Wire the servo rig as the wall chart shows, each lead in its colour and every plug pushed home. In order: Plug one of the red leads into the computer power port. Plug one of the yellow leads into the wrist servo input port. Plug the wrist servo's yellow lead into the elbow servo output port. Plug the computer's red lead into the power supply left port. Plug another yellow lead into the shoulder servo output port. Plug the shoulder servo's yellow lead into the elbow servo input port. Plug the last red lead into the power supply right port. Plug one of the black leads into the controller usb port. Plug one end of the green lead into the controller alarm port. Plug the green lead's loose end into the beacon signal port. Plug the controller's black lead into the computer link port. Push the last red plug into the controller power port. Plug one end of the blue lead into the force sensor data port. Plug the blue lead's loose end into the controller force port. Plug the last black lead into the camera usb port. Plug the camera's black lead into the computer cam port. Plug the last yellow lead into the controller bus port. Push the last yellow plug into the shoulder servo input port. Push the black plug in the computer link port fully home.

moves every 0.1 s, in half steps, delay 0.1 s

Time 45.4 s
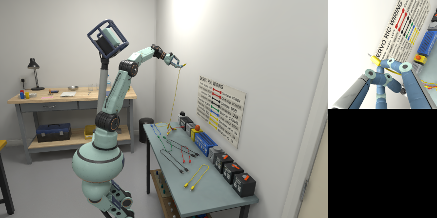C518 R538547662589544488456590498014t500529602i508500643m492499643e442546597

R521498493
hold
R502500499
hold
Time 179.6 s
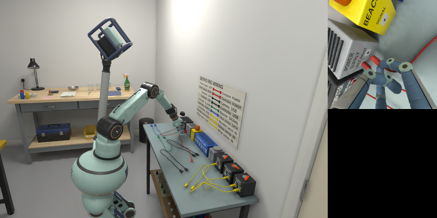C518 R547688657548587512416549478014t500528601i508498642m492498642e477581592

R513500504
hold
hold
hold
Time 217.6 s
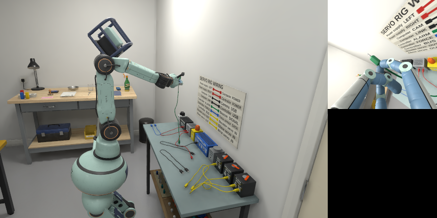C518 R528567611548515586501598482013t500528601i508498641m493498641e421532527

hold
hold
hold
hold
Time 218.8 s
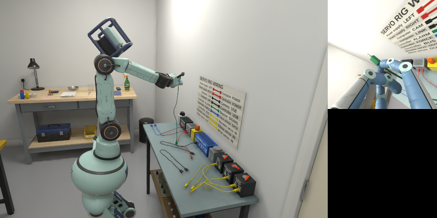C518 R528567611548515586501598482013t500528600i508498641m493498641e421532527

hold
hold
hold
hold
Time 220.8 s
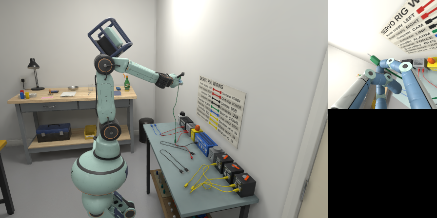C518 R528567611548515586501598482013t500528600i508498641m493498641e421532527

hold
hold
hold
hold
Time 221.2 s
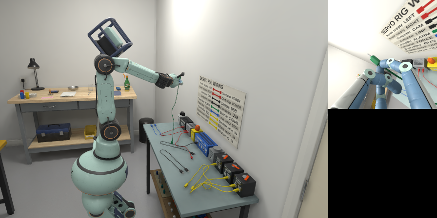C518 R528567611548515586501598482014t500528600i508498641m493498641e421532527

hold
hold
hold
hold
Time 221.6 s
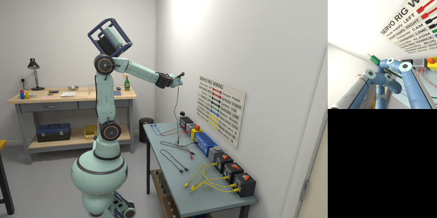C518 R528567611548515586501598482013t500528601i508498641m493498641e421532527

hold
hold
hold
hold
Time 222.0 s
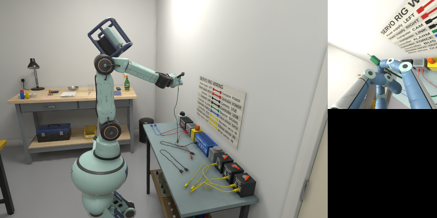C518 R528567611548515586501598482014t500528600i508498641m493498641e421532527

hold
R498500522501496502500
R495500543502490504500
R494498557505486504500
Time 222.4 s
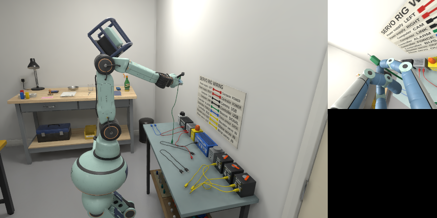C518 R528567613547515587501598482013t500528601i508498641m493498641e422532527

R492498563505484504500
R491498565505484504500
R491498565505484504500
R493498565506484503500
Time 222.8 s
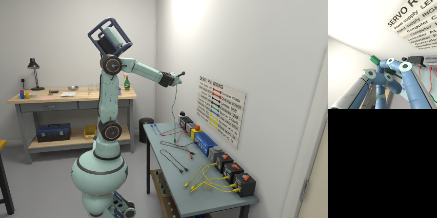C518 R526567627536514592499599485013t500528600i508498641m493498641e431532530

R491498565505484502500
R490498564504484503500
R491498565504486503500
R493500565506486503500
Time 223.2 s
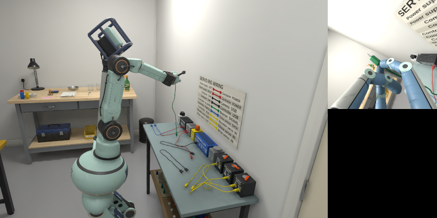C518 R524567642524512596498599488013t500528600i508498641m493498641e440533535

R491500565506486503500
R493498565505488502500
R490498564505488502500
R490498564505486502500
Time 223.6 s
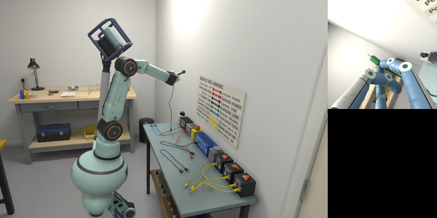C518 R522566656514509599497600491013t500528601i508498641m493498641e448536543

R493498565505488502500
R493500565507488501500
R491500565507488501500
R491498565507490501500
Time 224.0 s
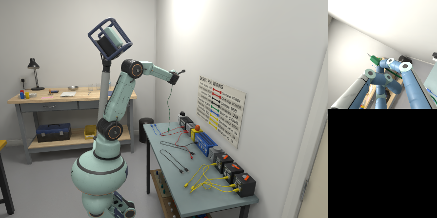C518 R520566671504505600497600495013t500528600i508498641m493498641e456540551

R490498564507490501500
R491498565506488499500
R491498565508490498500
R491500565509490500500
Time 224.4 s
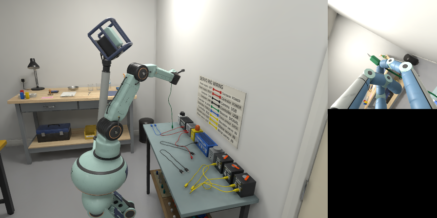C518 R518565686496501600497600499013t500528601i508498641m493498641e463547562

R490500564509490500500
R492500563510492497500
R491502561510492497500
R496514545508492498500
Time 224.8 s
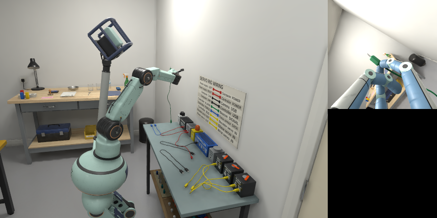C518 R516565700488495599498600505013t500528600i508498641m493498641e468555573

R500526522506496499500
R502530504
R504532491
R508534480497504499500
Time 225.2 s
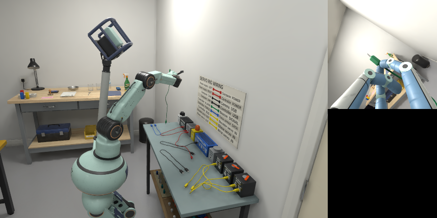C518 R516570707485491598499600509013t500528600i508498641m493498641e471561579

R511536474491508500500
R513534464487512500500
R514534459482516500500
R516536458480518501500
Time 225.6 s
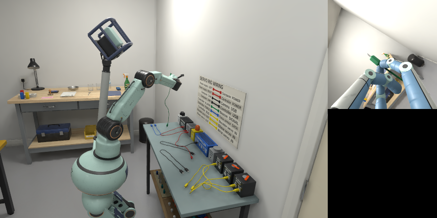C518 R518578701490496599499600504013t500528601i508498641m493498641e470558574

R517538455479520499500
R519538454478520498500
R520538451479520499500
R522546443479522502500
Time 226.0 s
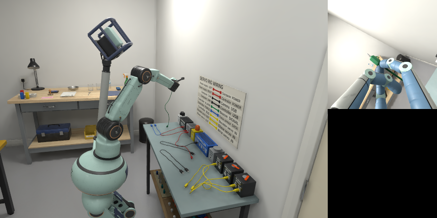C518 R522586691505510599499599490013t500528600i508498641m493498641e465551567

R523552436479522507500
R524556429479522511500
R525560423481524515500
R522564425482526516500
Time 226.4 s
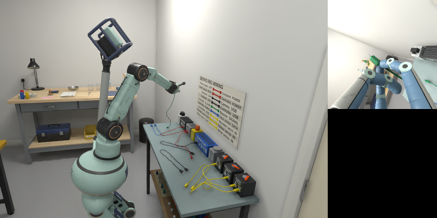C518 R528598676520526594491596475013t500528601i508498641m493498641e461545560

R518570427482526516500
R515570429482524516500
R513570430482524516500
R510572429482524516500
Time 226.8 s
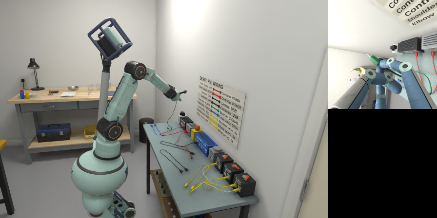C518 R532613659533541585473590467013t500528600i508498641m493498641e459542554

R506572429482524516500
R506570429482524516500
R507572427480524517500
R505572427480524517500
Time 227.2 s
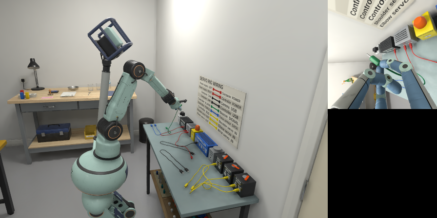C518 R534630643541556572456581462013t500528600i508498641m493498641e458541552

R505574427482524516500
R508574428481524515500
R510574429479526516500
R515574434481526515500
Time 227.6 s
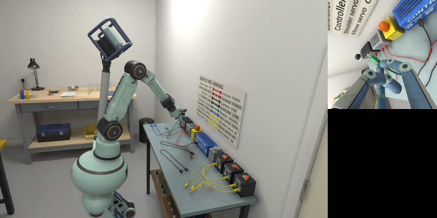C518 R536646626545570555439569461013t500528601i508498641m493498641e459542551

R524576433481526515500
R539570441483526511500
R552568448485526510500
R559568453486526507500
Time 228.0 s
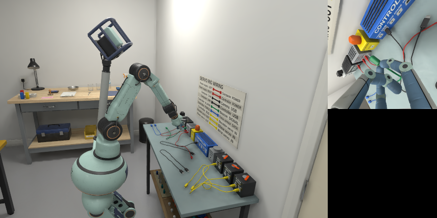C518 R541662611546581536425557466013t500528600i508498641m493498641e467546554

R558560460488522506500
R537534476493514504500
hold
hold
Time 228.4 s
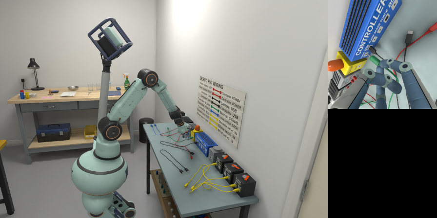C518 R552675602545586522417550474013t500528601i508498641m493498641e477554558

hold
hold
hold
R514526493495506503500
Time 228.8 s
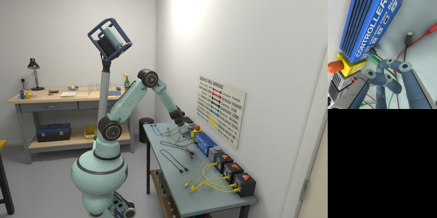C518 R552675602546586521418550474013t500528600i508498641m493498641e477554558

R527550486491512505500
R524550490491512505500
R512538496493508504500
R504520500496504502500
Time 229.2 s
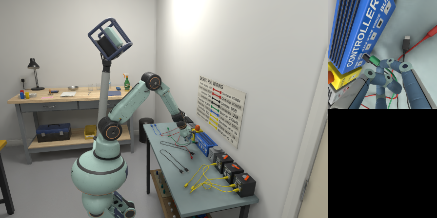C518 R556683600544589514414546477013t500528600i508498641m493498641e482560561

hold
R500500500
hold
hold
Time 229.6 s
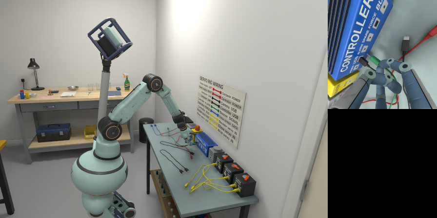C518 R557686600544589512414545478013t500528601i508498641m493498641e484562563

R508506503497502504500
R513512504496502505500
R515514508496502505500
R514510506497502504500
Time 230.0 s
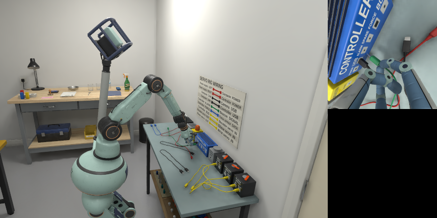C518 R558687600542590510413543478013t500528600i508498641m493498641e485564564

R514506506
R515500503
R515500503
R513500502
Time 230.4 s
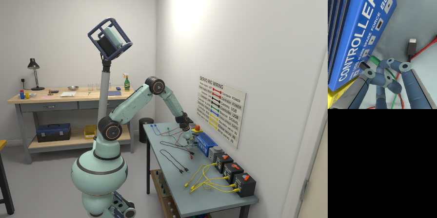C518 R561689601541591508412541478013t500528601i508498641m493498641e487567565

hold
hold
hold
hold
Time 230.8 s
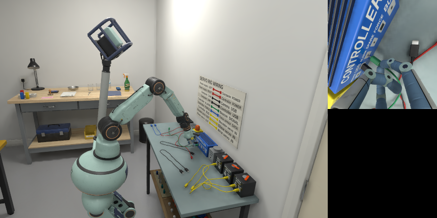C518 R563689602541591508412541478013t500528600i507499642m493499642e488567565

R505500502
R510498502
R512496501
R513496502
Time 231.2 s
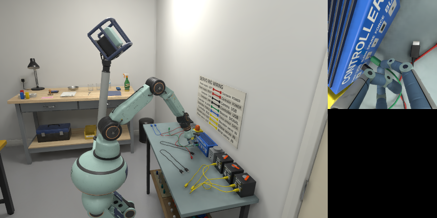C518 R564688602541591509412542478013t500528600i507500642m493500642e488568565

R509496504
R510496506
R513500507
R513504504
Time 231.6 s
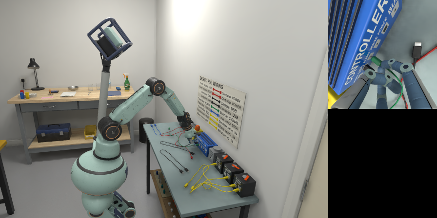C518 R564688602540591508411541478013t500528601i507502642m493502643e488568565

R514504502
R513502500
R515498499t500500501
R514498502
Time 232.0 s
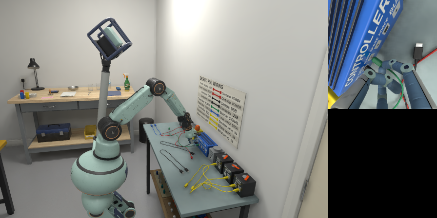C518 R565688602540591508411541478014t500528601i507504643m492504643e489569565

R512498505t500500502i485492490m516491489
R513500507
R513502507
R513504504
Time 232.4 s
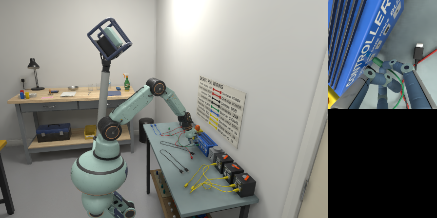C518 R565688602540591508411541478015t500528603i507505643m492505643e489569565

hold
R514502502
R516500501
R515498503
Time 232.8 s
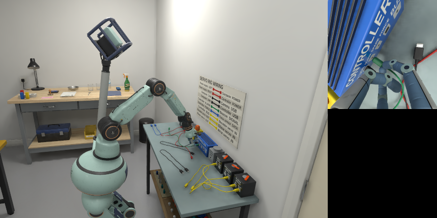C518 R566688602540591508411541478015t500528603i507505643m492505643e489569565

hold
R513500507
R513502507
R514504506
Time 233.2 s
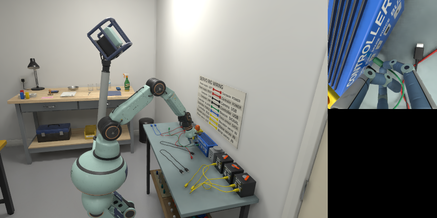C518 R566688602540591508411541478016t500528603i507506643m492506643e489569565

R515506503502500499500
R516504501
R516502501
hold
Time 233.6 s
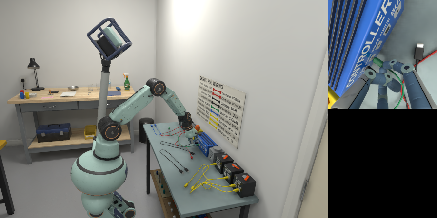C518 R566688602540591508411540478016t500528603i507506643m492506643e489569565

R513502504
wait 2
R515502503
R516500501
R516498501
R517496502
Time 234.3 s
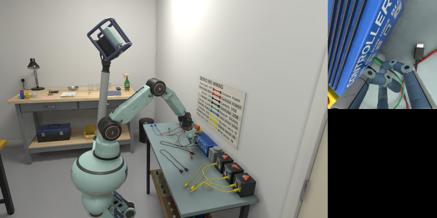C518 R566688602540591508411540478016t500528603i507506643m492506643e489569565

R516494505
R515498508
R510504506
R512504505
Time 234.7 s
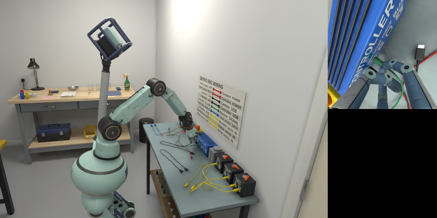C518 R567687603539592508411540478016t500528603i507505643m492506643e489569565

R515504503
hold
R515502503
hold
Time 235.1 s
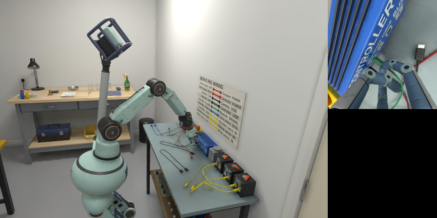C518 R567687603539591508411540478015t500528603i507505643m492505643e489569565

hold
hold
hold
R510502502
R503502501
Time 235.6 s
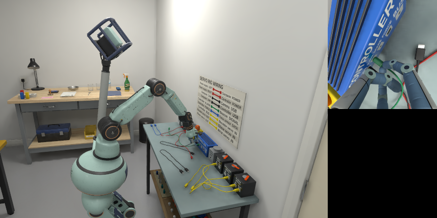C518 R567687602540591508411540478015t500528603i507505643m492505643e489569565

R500502500
R497502499
R495500498
R495500498
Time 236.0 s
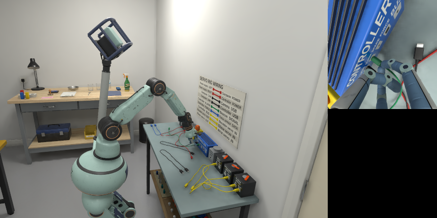C518 R565688602540591509411541478013t500528603i507501642m492501643e489569565

R495500498
Ri485498491m515497490
Rm515498491
hold
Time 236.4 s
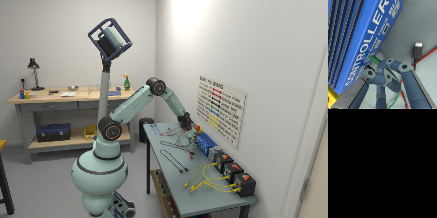C518 R565688602540591509412541478012t500528603i507498642m493499642e488568565

Rt500500498
hold
Ri509505502m491505502
Ri509505501m491505501
Ri508505499m492505499
Rt500500501i509507502m491507502
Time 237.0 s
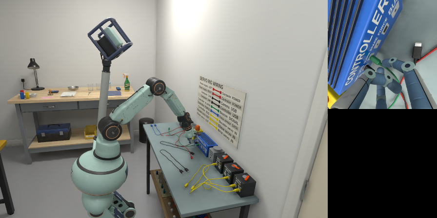C518 R565688602540591509411541478020t500528601i513502642m487502642e488568565

Ri504505504m496505504
Rt500500501i500504504m500503504
Rt500500501m503501503
Ri497501501m503501501
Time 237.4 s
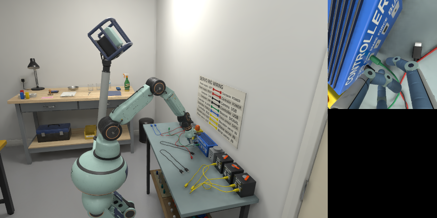C518 R565688602540591509411541478028t500528602i517508646m483508646e488568565

Rt500500499
Rt500500498
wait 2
R497496499t500500501
R486474503500498500500
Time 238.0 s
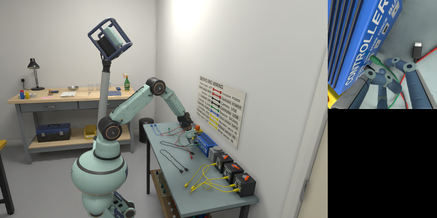C518 R565688602540591509412541478026t500528600i515509646m485509646e488568565

R473454509499494498500t500500502
R462456531501484493500
R455468555501472488500
R455480569501468488500
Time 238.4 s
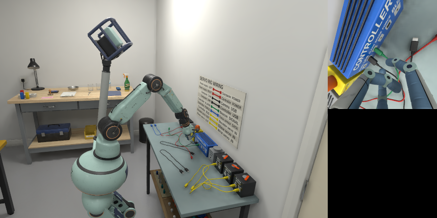C518 R559680605542590512414544473026t500529602i515509646m485509646e483562564

R453484574503468489500
R453490574505466493500
R451494580507466492500
R452498581508466494500
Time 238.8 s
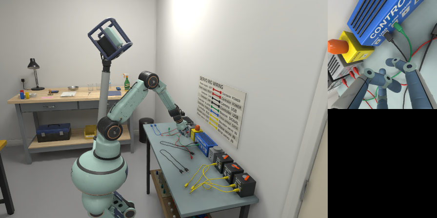C518 R549676622545586524427551454026t500529603i515509646m485509646e477559567

R453500583507466496500
R453500583507464496500
R451502584509464495500
R454502580508468498500
